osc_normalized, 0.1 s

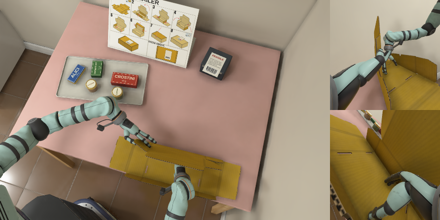R 588 -214 794, 3 0 -100, 78 63 2, 78, tips 13 -5 104, 18 85 105, 4 86 105. L 559 -6 864, -23 -43 -87, -35 87 -33, 31, tips 60 -79 46, 32 -117 84, 4 -129 85. Base. Camera 369 -327 2080, 29 24 -93, 64 -77 0

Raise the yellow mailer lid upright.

[0.000, 0.000, 0.000, 0.000, 0.000, 0.000, -0.86, 0.000, 0.000, 0.000, 0.000, 0.000, 0.000, 0.000, 0.000, 0.000, 0.116, 0.056, -0.021, 0.012, -0.059, 0.066, 0.17, 0.002, 0.007, 0.012, -0.046, -0.042, -0.036, 0.000, 0.000, 0.000, 0.000, 0.000, 0.000]
